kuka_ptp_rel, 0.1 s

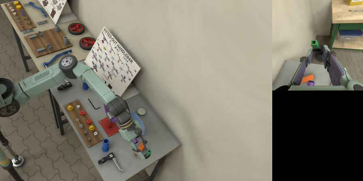R joints 1 110 83 85 83 50 -6, 655 -575 248, 18 -74 -64, -98 -14 -12, 31. Torso joints 599. Base. Camera 250 -851 1263, 44 45 -78, 81 -56 14

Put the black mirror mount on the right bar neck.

PTP_REL {A1 -0.13, A2 0.10, A3 -0.08, A4 0.19, A5 0.01, A6 -0.01, A7 -0.12}
GRIP(0.0)
SET_base({forward 0.1, left 12.4, turn_left 0.03})
